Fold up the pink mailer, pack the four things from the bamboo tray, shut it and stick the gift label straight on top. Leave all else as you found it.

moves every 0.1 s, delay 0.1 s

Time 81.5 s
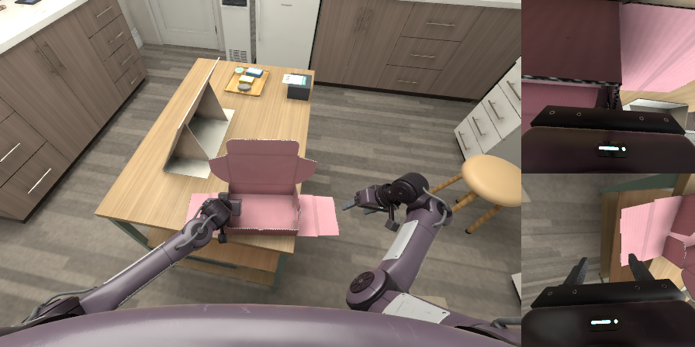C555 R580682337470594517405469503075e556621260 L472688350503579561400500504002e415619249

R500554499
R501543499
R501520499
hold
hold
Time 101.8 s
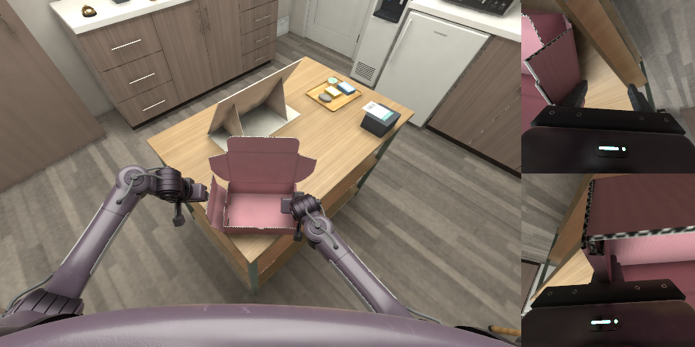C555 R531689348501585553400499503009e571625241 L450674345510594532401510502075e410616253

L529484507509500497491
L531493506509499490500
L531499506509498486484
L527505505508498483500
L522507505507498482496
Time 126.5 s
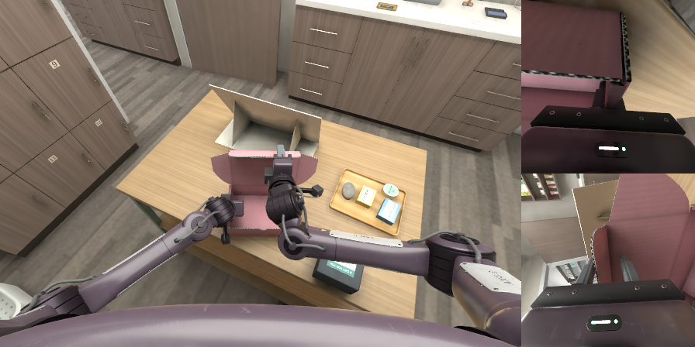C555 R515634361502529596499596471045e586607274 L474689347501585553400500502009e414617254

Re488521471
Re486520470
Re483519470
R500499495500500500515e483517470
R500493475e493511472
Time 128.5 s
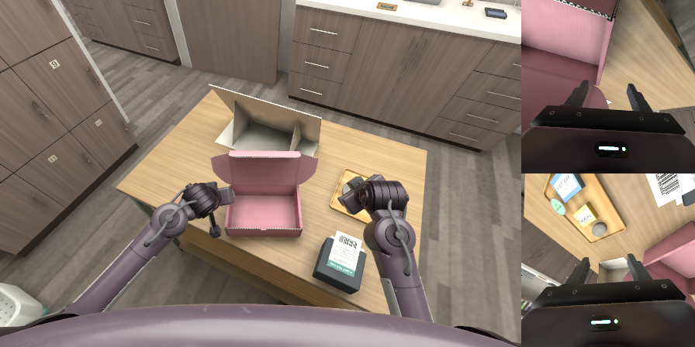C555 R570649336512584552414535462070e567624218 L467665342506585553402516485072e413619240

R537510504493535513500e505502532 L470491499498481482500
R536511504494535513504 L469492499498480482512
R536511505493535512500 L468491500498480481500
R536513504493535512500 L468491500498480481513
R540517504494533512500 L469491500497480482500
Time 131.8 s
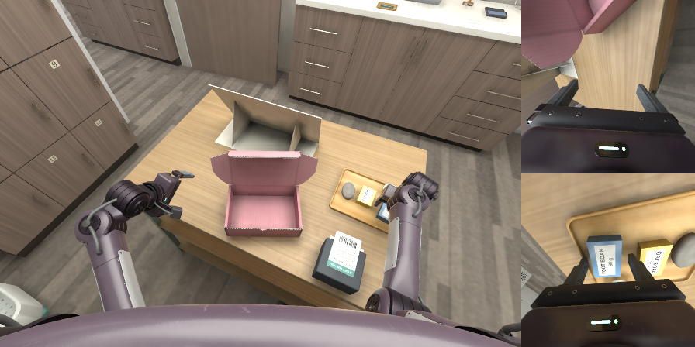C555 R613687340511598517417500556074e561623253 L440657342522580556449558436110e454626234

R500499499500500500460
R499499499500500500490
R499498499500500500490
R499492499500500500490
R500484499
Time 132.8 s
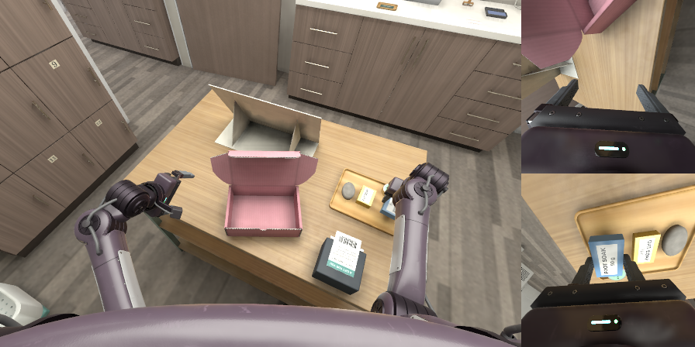C555 R613677340512598517418500557054e563624252 L440657342522580556449558436110e454626234

hold
hold
Re504500498
Re507501495
R500499499
Re507500497
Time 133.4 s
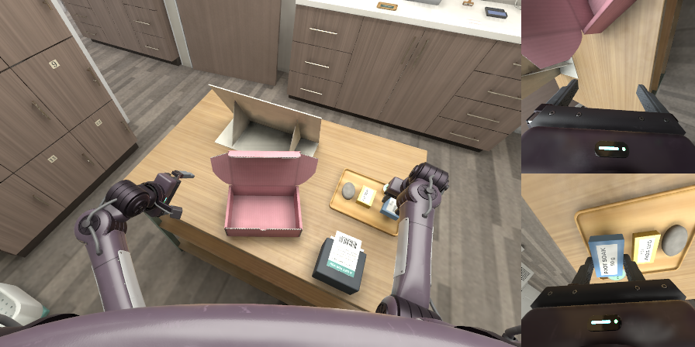C555 R613677340512598517417500556054e565624250 L440657342522580556449558436110e454626234

hold
Re509499497
hold
R487490498
R464475499501498500500
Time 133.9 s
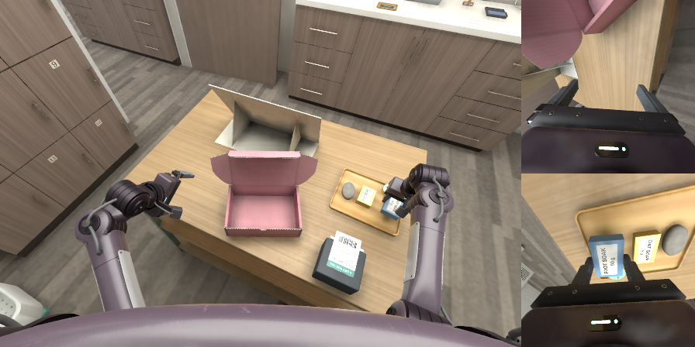C555 R612676340512598517418500557054e568624248 L440657342522580556449558436110e453626234

R448473499502496499500
R440483499502493499500
R437492500502491499500
R438494500503491499500
R438494500503491500500
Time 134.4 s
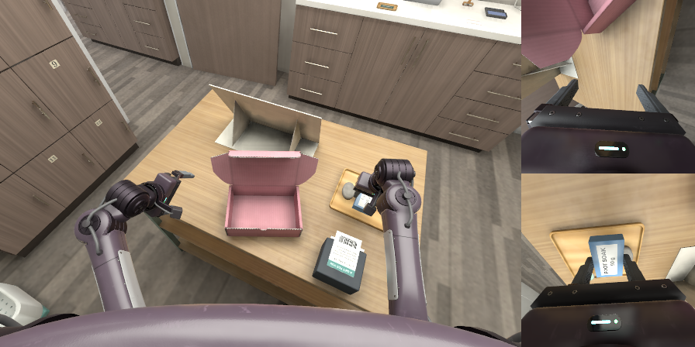C555 R582667340511597522412500547054e564626240 L440657342522580556449558436110e454626234

R437494500503491500500
R437494500503491499500
R437494500504491499500
R438494501504491500500
R438494501503491500500
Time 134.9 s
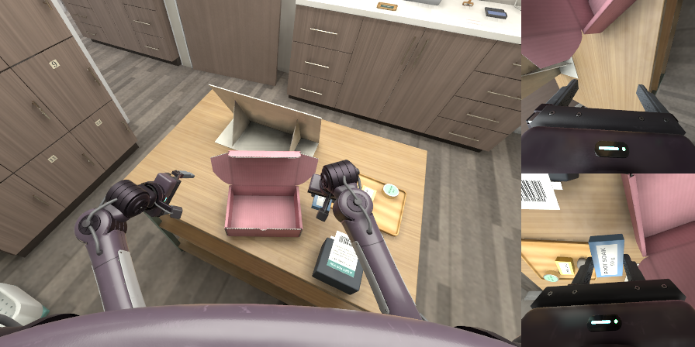C555 R548664341509595530405499531054e568625238 L440657342522580556449558436110e454626234

R438494500503491499500
R437494500503491499500
R437494500503491500500
R437493500503491500500
R437495500503491500500
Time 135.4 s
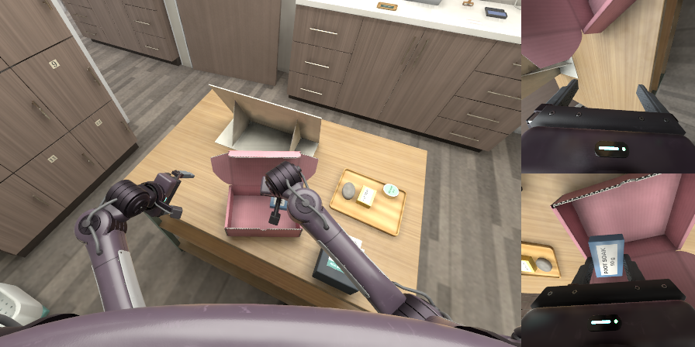C555 R513661341505593536401499515054e568623250 L440657342522580556449558436110e454626234

R439499501502491500500
R452516504498492500500e470494520
R472539508493495500500e468495512
R488549508490498501500
R497545505491500501500
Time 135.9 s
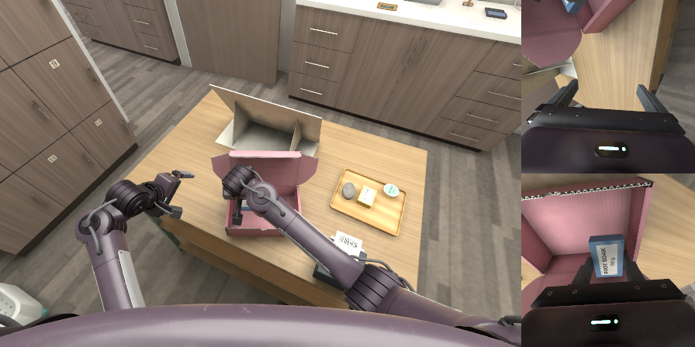C555 R488672344502595532400501502054e554620263 L440657342522580556450558436110e454626234

R501535502493500501500
R502526499494500501510 L501499498
R502516498496500501509
hold
R501500499500500500500
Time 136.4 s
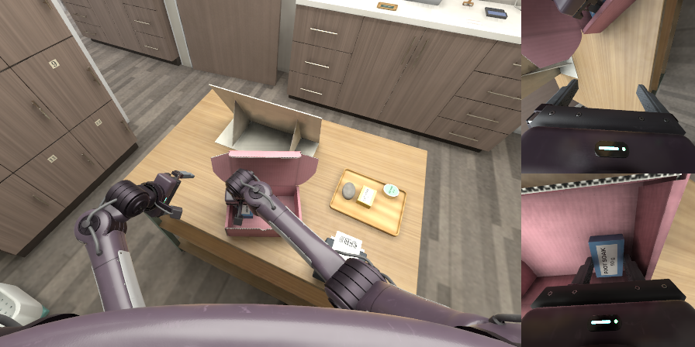C555 R488687345500598521400500502054e545618265 L440657342522580556450558436110e454626234

hold
hold
hold
R502493499501500500500
R502484499503500500500
R501471497507500500500
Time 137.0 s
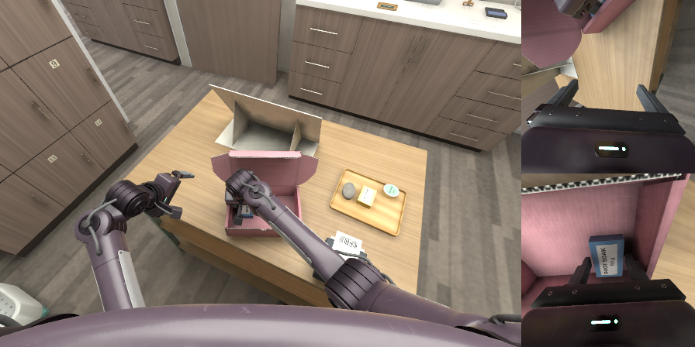C555 R488686345501598521400500502063e545618264 L440658342522580556450558436110e454626234

R501459494511500500500
R514459491512500500500
R533466490510500500500
R549479493506500500500
R558491499503500500500
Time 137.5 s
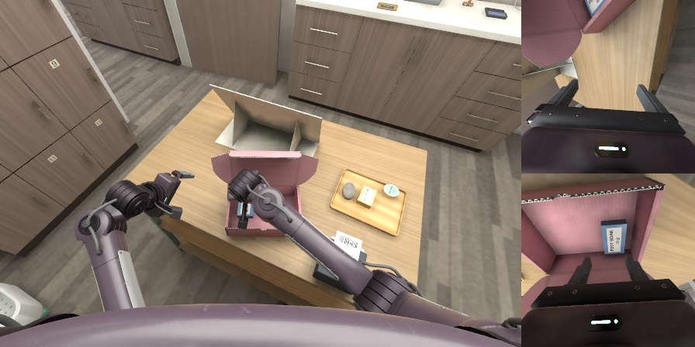C555 R494668342500592538400500502063e561621259 L440658342522580556450558436110e455626234

R562499501
R563502501e519503471
R563502501e512503472
R563501501
R562501501500501499500
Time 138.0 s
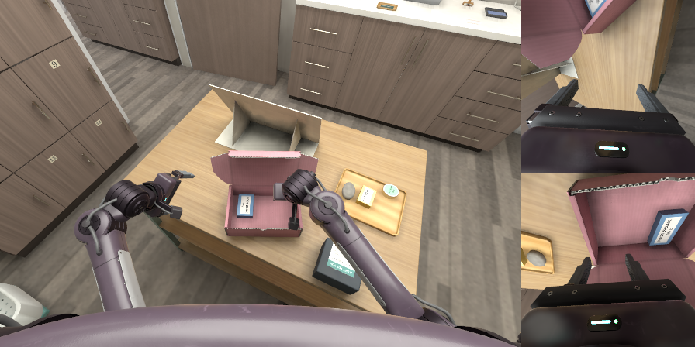C555 R527666343500591541400499502063e573624243 L440658342522580556449558436110e454626234

R562501503499503499503
R562502507498508500500
R561503510497513501505
R561503513496516502500
R560503514495518502503
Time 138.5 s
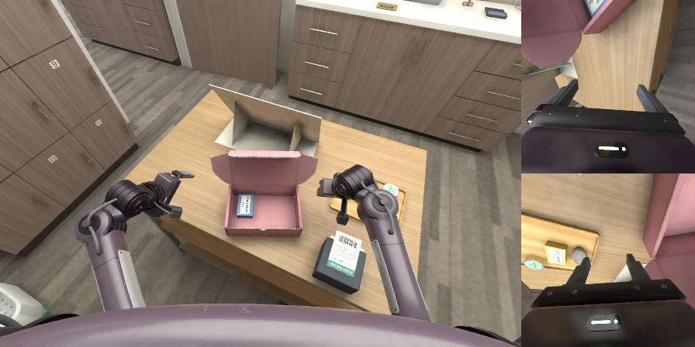C555 R561667346504592538401499513068e568625237 L440657342522580556449558436110e454626234

R560503514495518501500
R560503514495518501500
R561503514495519502500
R560503514495519502505
R560502514495518501500
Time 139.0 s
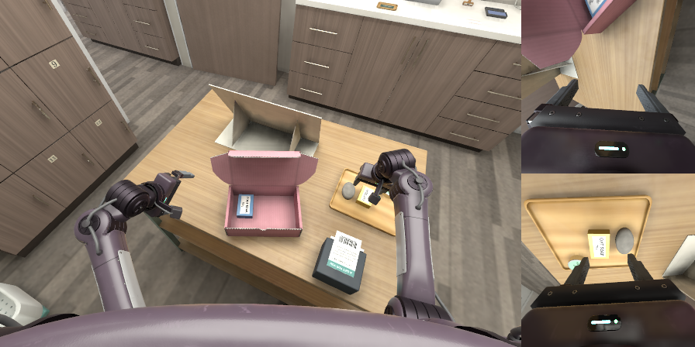C555 R595670354511596526411498546071e570623252 L440657342522580556449558436110e454626234

R560502513495518501500
R544501509497514500500
R518499503499506500500
R502498499
hold
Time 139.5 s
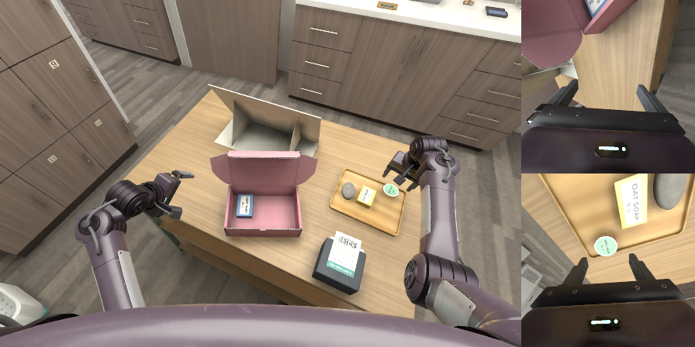C555 R619672359513598515426500567076e579614266 L439657342522580556449558436110e453626233

hold
hold
hold
R499499500
hold
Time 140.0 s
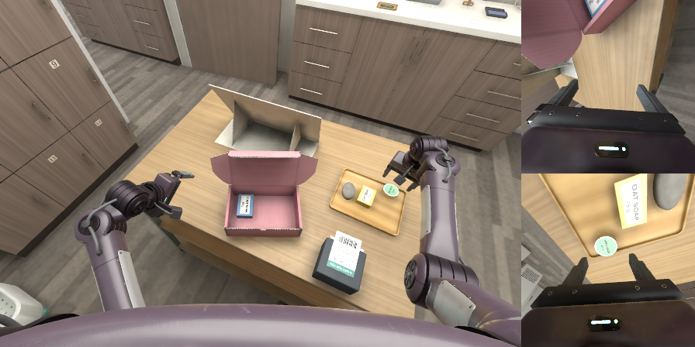C555 R620672359514598515426500567076e580614267 L440657342522580556449558436110e454626234

hold
R499501499
R499514499
R500527499
R500528499
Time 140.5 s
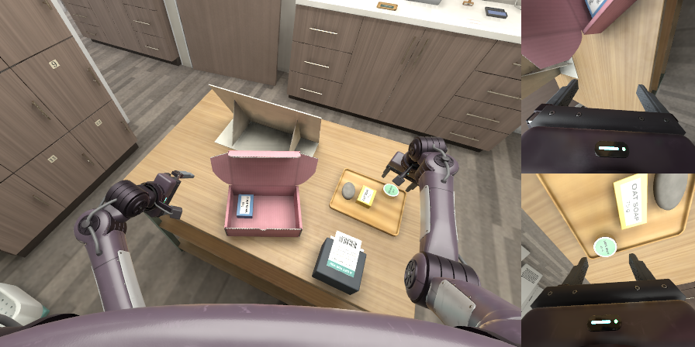C555 R619674360514598515426500567076e580614267 L440657342522580556449558436110e454626234

R500521500
R500516499
R500512499
R499506499
R499501499
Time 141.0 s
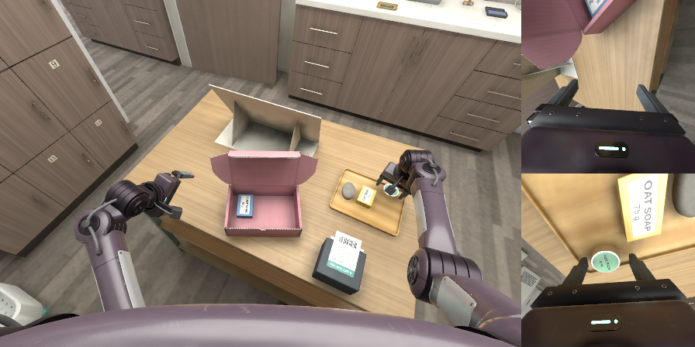C555 R620687360514598515426500567076e581612269 L440657342522580556449558436110e454626234

hold
R499499498500500500460
R499499499500500500460
R499498499500500499460
hold
R499499498500500500460
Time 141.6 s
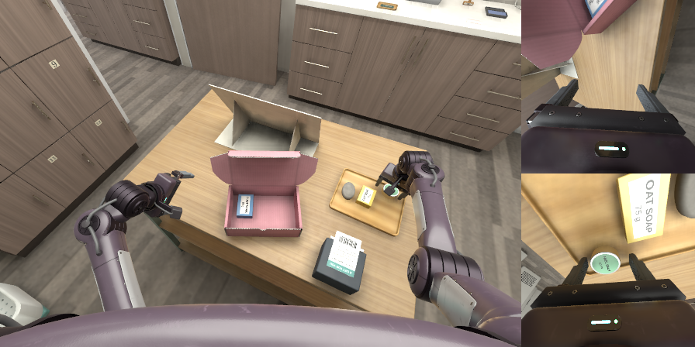C555 R620687360514598515426500567072e581612269 L440657342522580556449558436110e454626234

R499499499500500500460
R499499499500500500490
R499499499500500500490
R500498499500500500490
R499492499
R499484499
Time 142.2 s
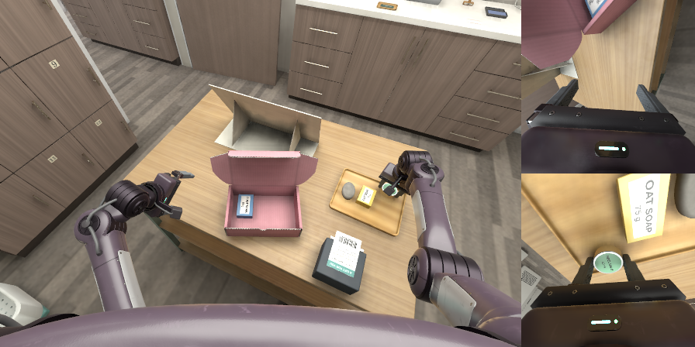C555 R620687360514598515426500567053e581612269 L440657342522580556449558436110e454626234

R499476498
R500472498
R499480499
hold
hold
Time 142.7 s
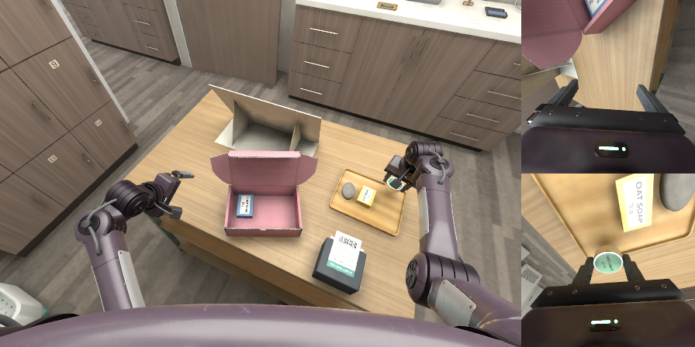C555 R620677360514598515426500567053e580613267 L440657342522580556449558436110e454626234

hold
hold
hold
R499498498
R499497498
hold
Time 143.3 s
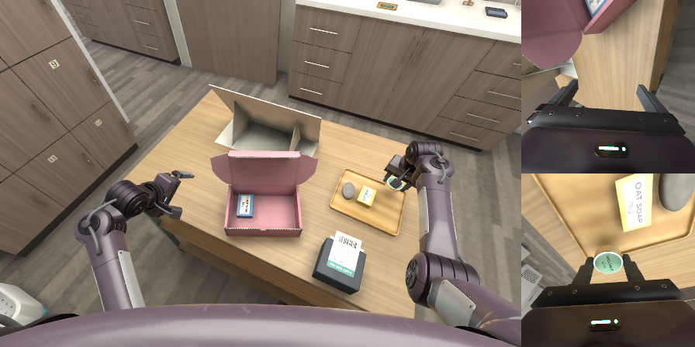C555 R620677360514598515426500567053e580613267 L440657342522580556449558436110e454626234

hold
hold
R478491494502493500500
R455483488504486499500
R444483484505483498500
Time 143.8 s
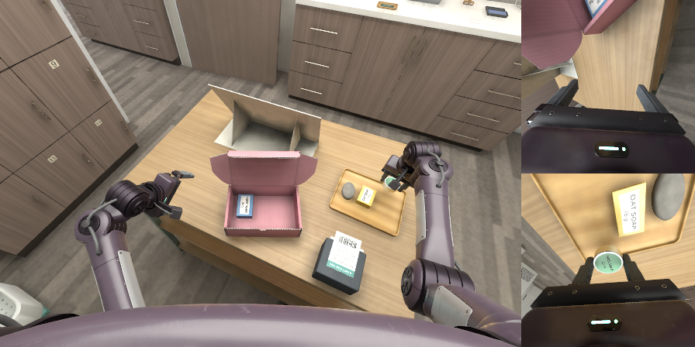C555 R613674358513597518421499561053e578615264 L439657341522580556449558436110e453626233

R441487483505482498500
R440491483505482498500
R440491484505482498500e488508471
R441491485505482498500
R441491484505481499500
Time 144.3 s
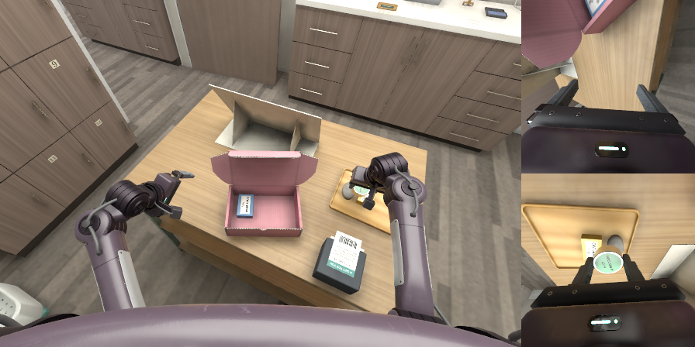C555 R582668350509594532405499532053e568624246 L440658342522580556449558436110e454626234

R439491483505482499500
R440491483504484498500
R441494482503488499500
R442496482502492500500
R442498481
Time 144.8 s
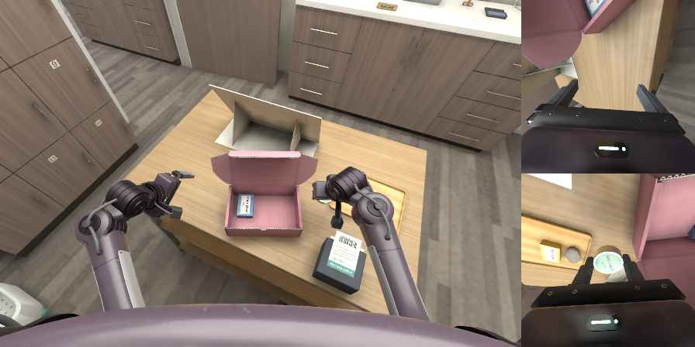C555 R549664341502592540400500504053e569625233 L440658342522580556449558436110e454626234

R442499480
R442500480
R445504481499500500500
R457522484494500500500
R470538489489499501500
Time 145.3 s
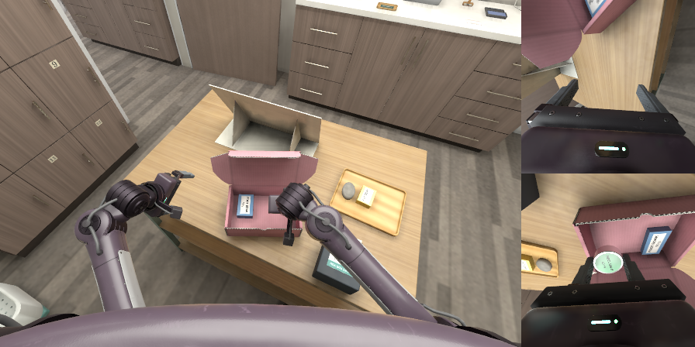C555 R518666331502592539400501502053e578623241 L440658342522580556449558436110e454626234

R484542493489499501500
R495538496491500501500
R500530499493500501500
R501521499495500501510
R501510499498500500509
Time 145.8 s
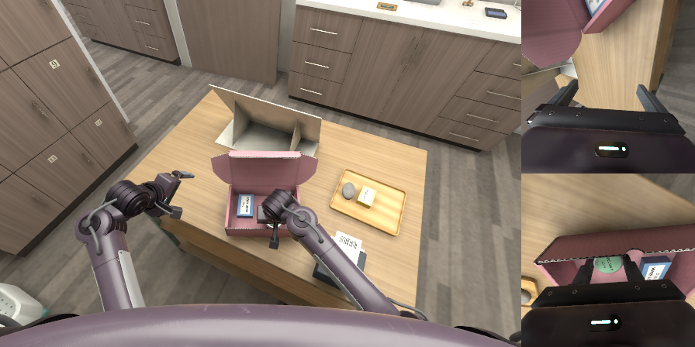C555 R512686329500598522400500502053e565625243 L440658342522580556449558436110e454626234

hold
hold
R501498499
R501491499502500500500
R500480499504500500500
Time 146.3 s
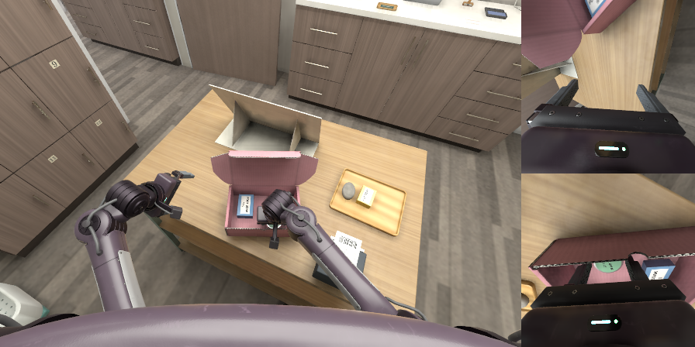C555 R512687329500598521400500502062e564625244 L440658342522580556450558436110e454626234

R500468499507500500500
R504459500510500500500
R517459505512500500500
R533466511511500500500
R546481516506500500500
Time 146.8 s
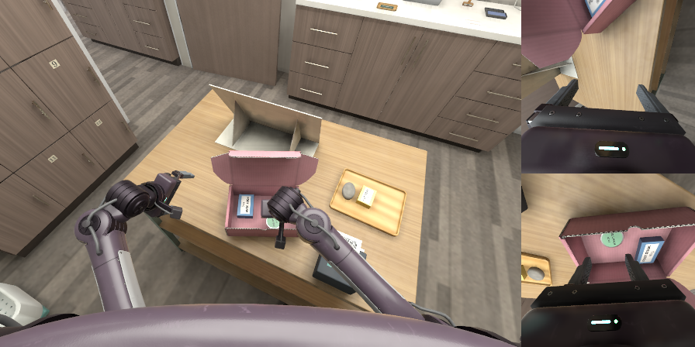C555 R517668331500593538400500502062e574624242 L440658342522580556450558436110e454626234

R553495518
R555501519e489504486
R556502519500502499500e487503495
R557503518498505500500e484504502
R557503516497509501500e483503511
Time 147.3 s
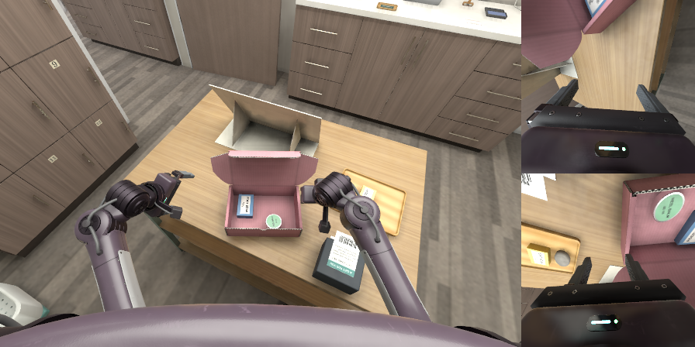C555 R546666341501592540400500504062e572625234 L440658342522580556449558436110e454626234

R558504515495514501500
R558505514493517501497
R557505514493518502500
R557505514493519502500
R558505514493519501500
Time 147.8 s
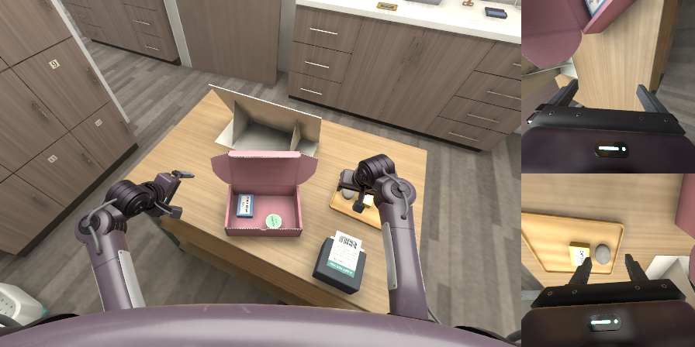C555 R578669350507596528405498532059e566625244 L440657342522580556449558436110e454626234

R554504513493518501500
R533502507496511501500
hold
R499498498
R498498498500500499500
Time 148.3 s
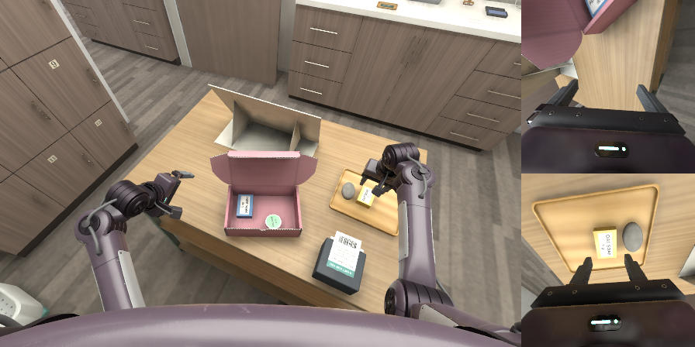C555 R596671354510598518414499551059e570621256 L440657342522580556449558436110e453626234

hold
R500502500
R500515500
R500527500
R501527499
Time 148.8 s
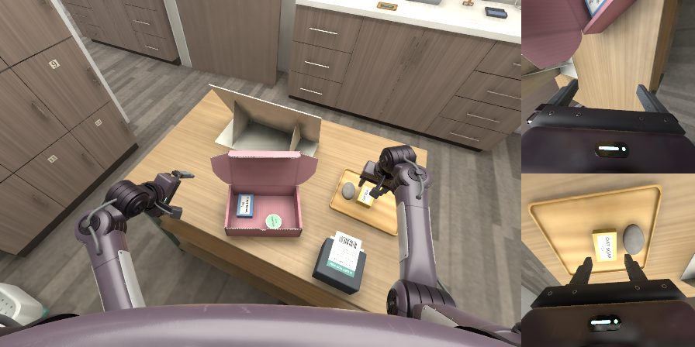C555 R596676354510598517414500551059e571621257 L440657342522580556449558436110e454626234

R501521499
R500517499
R500513499
R500507499
R499505499500500500460
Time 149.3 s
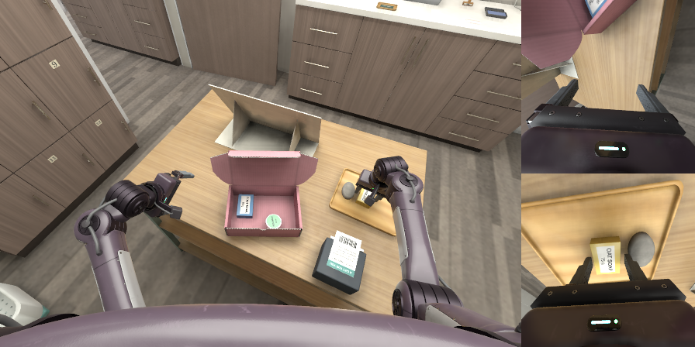C555 R597686355510598518414500551059e574620257 L440657342522580556449558436110e454626234

R499504499500500500460
R499504499499500499460
R499504499499500499500
hold
R499501499500500500490
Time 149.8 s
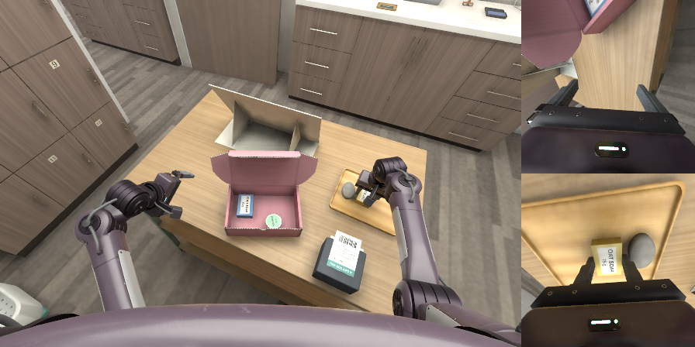C555 R597687355511598518414500551049e574620257 L440657342522580556449558436110e454626234

R499500498500500500490
R499493498500500500490
R499485498
R500475500
R500471499
R499480499
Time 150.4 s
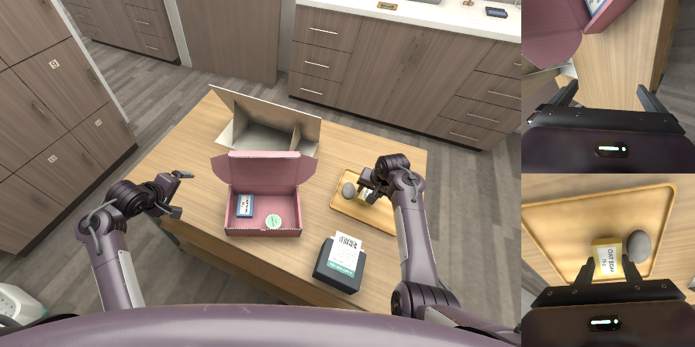C555 R597681354511598518414500551049e573621256 L440657342522580556449558436110e454626234

R499493499
hold
hold
hold
hold
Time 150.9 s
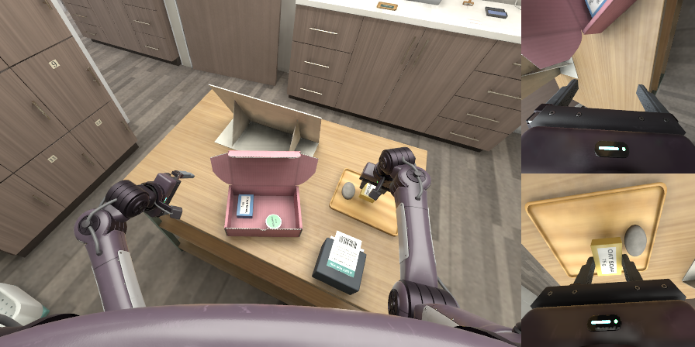C555 R597676354511598518414500551049e572621256 L440657342522580556449558436110e454626234

R479489493503493499500
R459480488506486498500
R448480485507483498500
R445484484507482498500
R444487484507481498500
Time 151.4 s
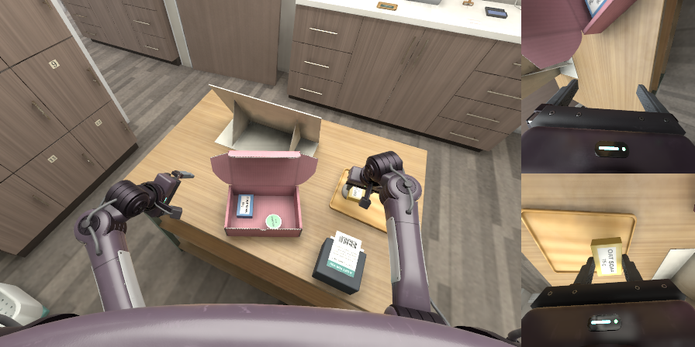C555 R579669350508596528405499532049e567624247 L440657342522580556449558436110e454626234

R445488485507482499500
R444490487506484499500
R443492488505488499500
R443495491503493500500
R442498494501497500500
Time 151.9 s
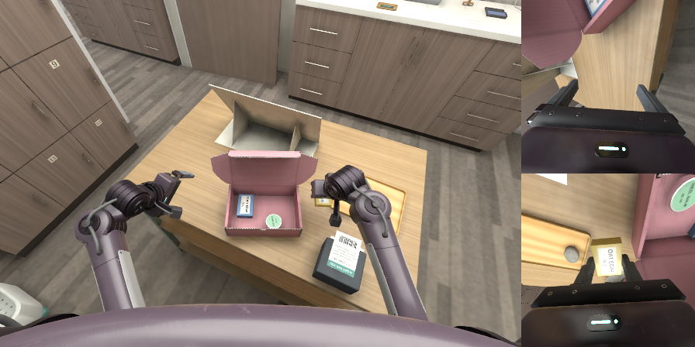C555 R548664343502592540400500504049e569625235 L440657342522580556449558436110e454626234

R442501497500499500500
R446507499498499500500
R461523505493499501500
R478539510489500501500
R491541509490500501500
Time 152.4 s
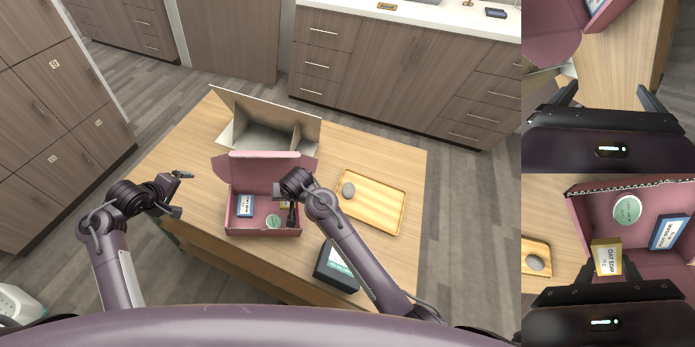C555 R522671344501594533400500502049e569624246 L440657342522580556449558436110e454626234

R498534505492500501500e486497517
R501526500494500501500
R501519499496500500510
R500510498498500500509
R501502499
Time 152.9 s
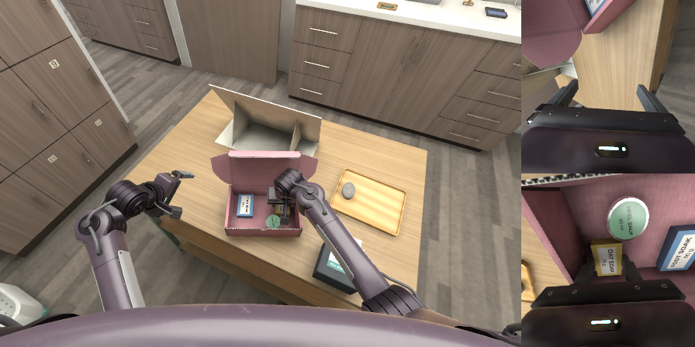C555 R520687346501598521400500502049e561623254 L440657342522580556449558436110e454626234

hold
R501498500
R501490499502500500500
R500479498504500500500
R501465494508500500500
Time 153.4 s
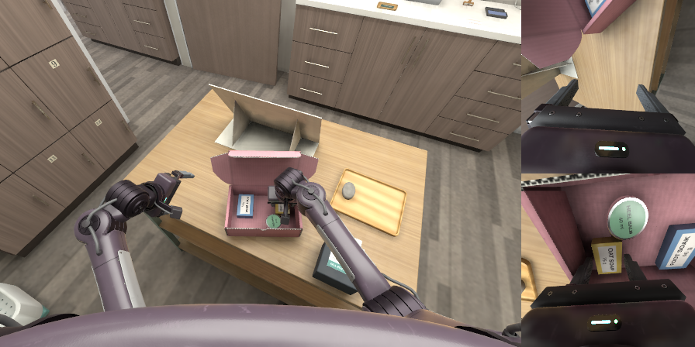C555 R520685345500597523400500502058e561623253 L440657342522580556449558436110e454626234

R504456490511500500500
R520460489512500500500
R538470491510500500500
R553484497
R561497503501501500500
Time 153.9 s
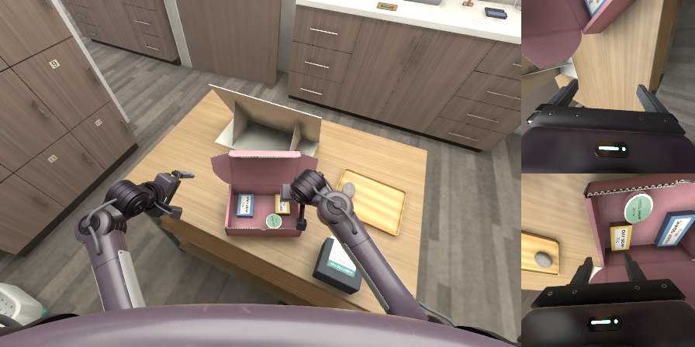C555 R531666342500592540400500502058e573624242 L440657342522580556450558436110e454626234

R562504510498505500500
R560506516495510500505
R557507523492516501500
R554508528490520502509
R553507530490522502500
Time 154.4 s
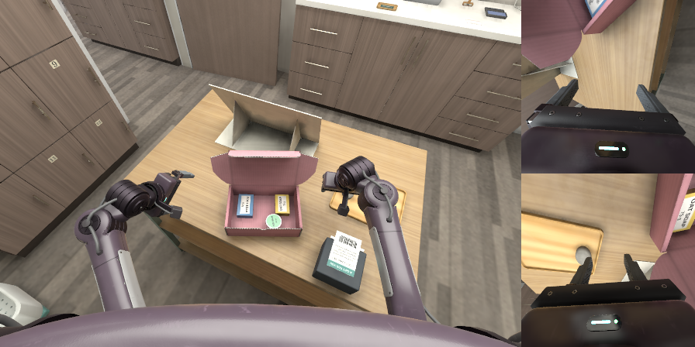C555 R565669351505595531402499520058e566625242 L440657342522580556449558436110e454626234

R550506528491521502500
R531502516494513501500
R510499504
hold
hold
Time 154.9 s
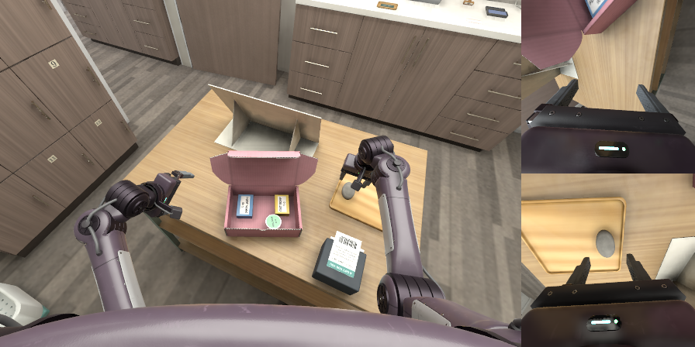C555 R581671359508598518410499543067e567620260 L440657341522580556449558436110e454626233

hold
hold
hold
hold
hold
